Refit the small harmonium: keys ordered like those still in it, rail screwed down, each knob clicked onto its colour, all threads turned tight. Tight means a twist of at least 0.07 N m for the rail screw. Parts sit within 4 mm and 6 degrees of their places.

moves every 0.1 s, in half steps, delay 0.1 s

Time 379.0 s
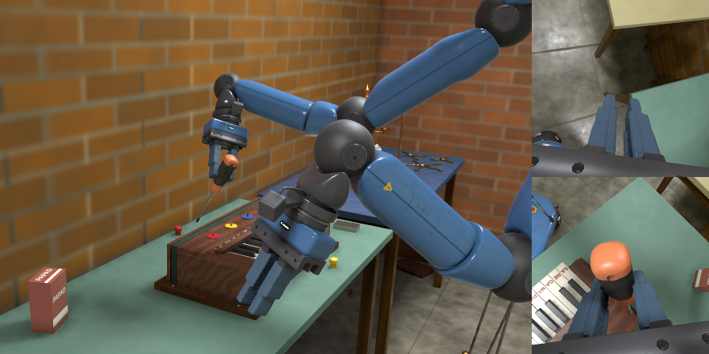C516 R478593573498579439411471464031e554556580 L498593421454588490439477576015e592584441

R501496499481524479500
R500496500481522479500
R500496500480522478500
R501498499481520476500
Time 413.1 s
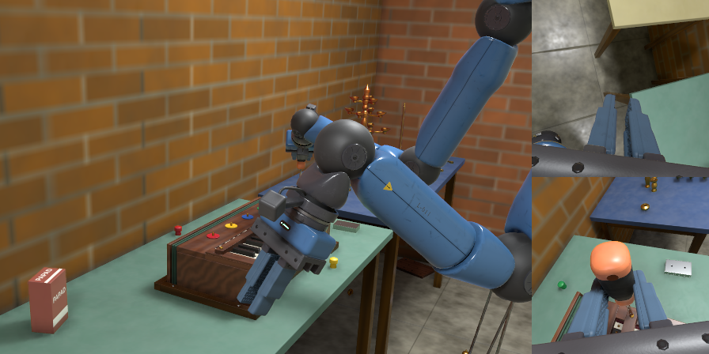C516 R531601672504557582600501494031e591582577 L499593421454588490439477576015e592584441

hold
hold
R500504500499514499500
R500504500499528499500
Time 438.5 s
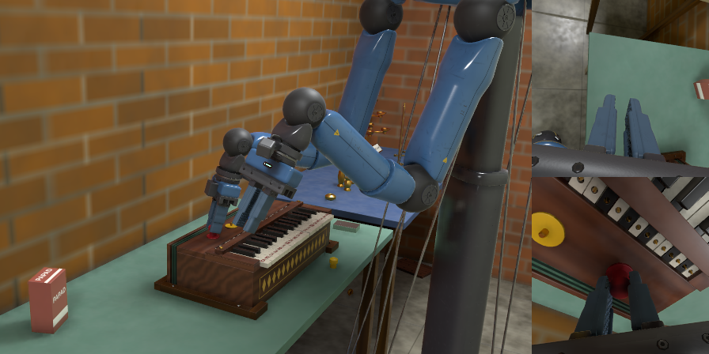C516 R472636603476597491537500407022e556587643 L493592492458588479422477558015e578584535

hold
hold
R499528499
R497534500
hold
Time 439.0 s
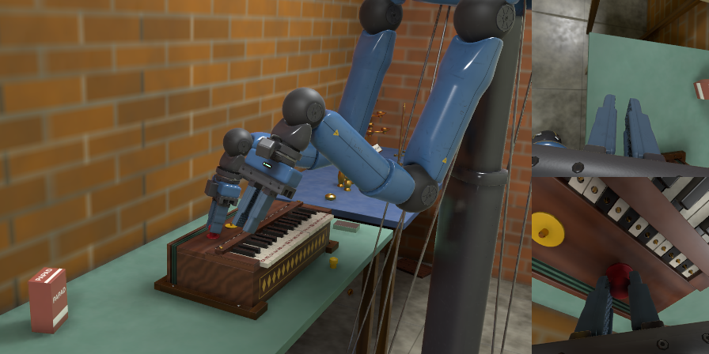C516 R471636603476597491537500407022e556587643 L493592492458588479422477558015e577584535

hold
hold
R500516500
R501504501
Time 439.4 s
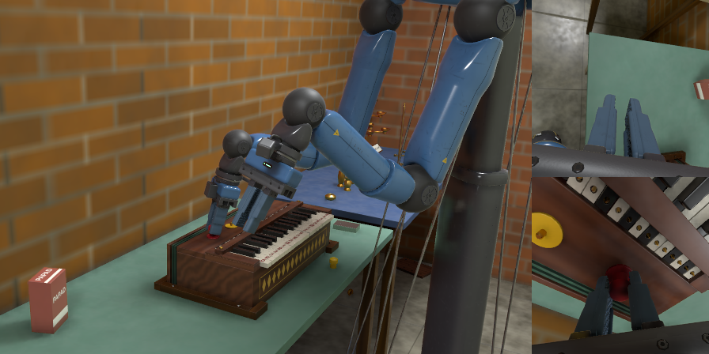C516 R471637603476597491537500407022e556587643 L493592492458588479422477558015e577584535

R501500501
R500496500
hold
R500496500500500500500
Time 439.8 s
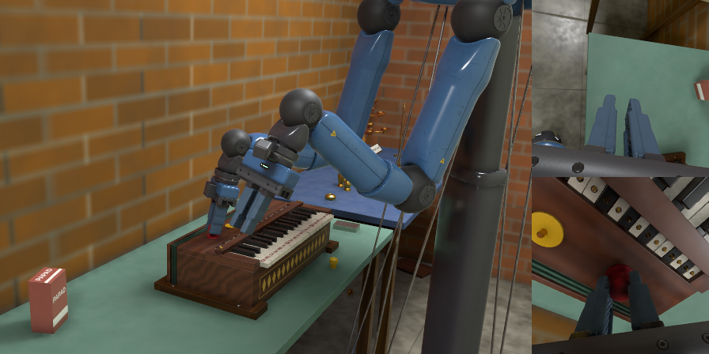C516 R471637603478597491537500407022e556587643 L492593492458588479422477558015e577584535

hold
hold
hold
R500500500500500500510
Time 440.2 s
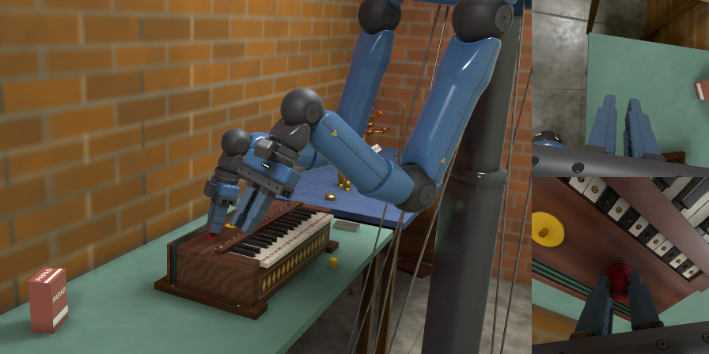C516 R471637603478597491537500407022e556587643 L493592492458588479422477558015e577584535

R501500501500500500508
hold
hold
R500500500
hold
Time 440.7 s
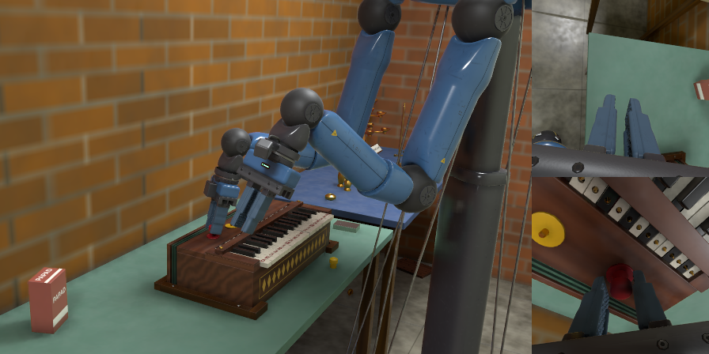C516 R471637603478597491537500407030e556587643 L493592492458588479422477558015e577584535

hold
hold
R500484500
R500468500
R501462499501500496500
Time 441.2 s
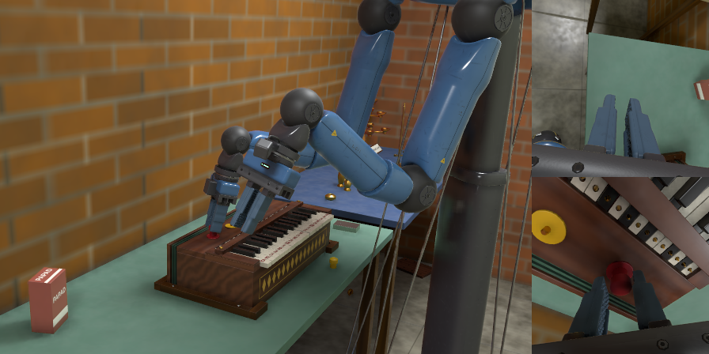C516 R471634603478597491537500407030e556587643 L492593492458588479422477558015e577584535

R501462499504500490470
R500472500508500480500
R501484501511500474500
R500494500510500476500
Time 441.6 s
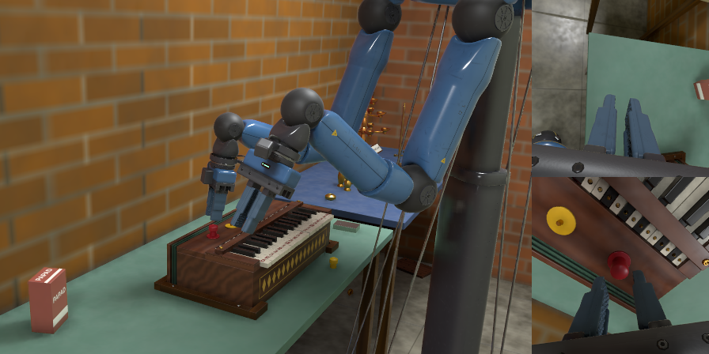C516 R472627603488599495537500407030e550585641 L493592492458588479422477558015e577584535

R500500500507500482500
R503502500504500490500
R503504500
hold
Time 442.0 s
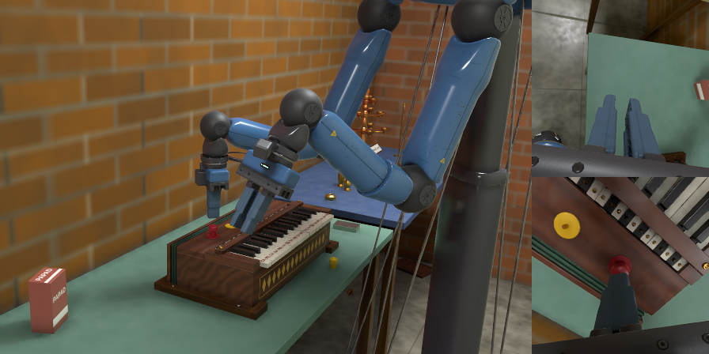C516 R472627603500600500537500407000e543582637 L492593492458588479422477558015e577584535

hold
hold
R500510500
R500520500501498499500
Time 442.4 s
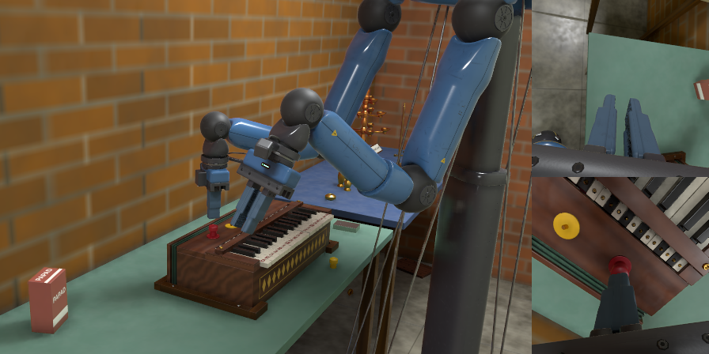C516 R472627603500600500537500407000e543582637 L493592492458588479422477558015e577584535

R501520501
R500514500500500500500
R500512500
R500508500
